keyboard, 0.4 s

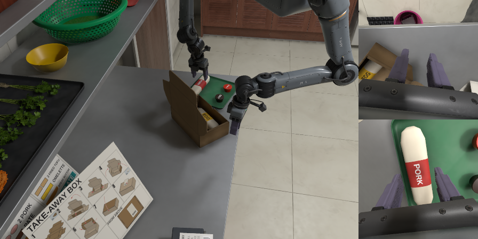R 61 1070 1537, 9 98 17, 87 0 -49, 59. L 185 992 1030, -12 99 -7, -40 -11 -91, 36. Base. Camera 1155, -3 67 74, 100 5 0

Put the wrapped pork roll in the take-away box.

R> f32 w1
